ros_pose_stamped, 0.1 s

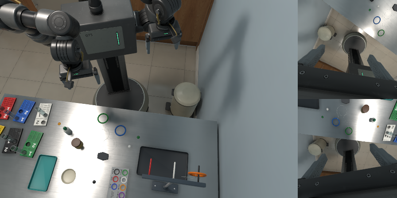R 447 -99 465, 0 0 -100, 0 -100 0, 110. L 384 249 530, 0 0 -100, 0 -100 0, 110. Camera 932 67 1189, -44 10 -89, 21 98 1
right_pose: {position: {x: 0.4468, y: -0.0986, z: 0.4648}, orientation: {x: -1.000, y: 0.000, z: 0.000, w: 0.000}}
right_gripper: {position: 0.1100}
left_pose: {position: {x: 0.3842, y: 0.2494, z: 0.5304}, orientation: {x: 1.000, y: 0.000, z: -0.001, w: 0.001}}
left_gripper: {position: 0.1100}

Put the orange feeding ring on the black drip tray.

right_pose: {position: {x: 0.4466, y: -0.0984, z: 0.4607}, orientation: {x: -1.000, y: 0.000, z: 0.000, w: 0.000}}
left_pose: {position: {x: 0.3840, y: 0.2492, z: 0.5264}, orientation: {x: 1.000, y: 0.000, z: 0.000, w: 0.000}}
